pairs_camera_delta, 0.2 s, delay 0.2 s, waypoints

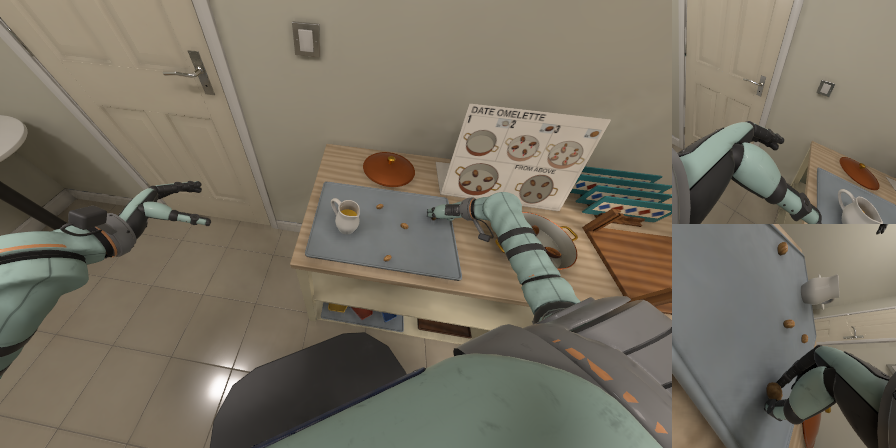R 331 -27 753, 5 9 99, -99 -14 6, 10, tips 13 22 104, 13 53 106, 5 36 62. L -251 -39 412, 77 -7 63, 48 70 -52, 81, tips 13 10 103, 18 -89 104, 3 -89 105. Base. Camera 607, 3 -58 -81

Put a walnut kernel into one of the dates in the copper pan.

R: grip=-6 thumb thumb_x=+0 thumb_y=+4 thumb_z=+0 index index_x=+1 index_y=-6 index_z=+0 middle middle_x=+0 middle_y=+0 middle_z=+0 | L: position x=+0 y=+0 z=+0 rotation rx=+0.1 ry=+0.0 rz=+0.0 | base forward=+0 left=+0 turn_left=+0.0
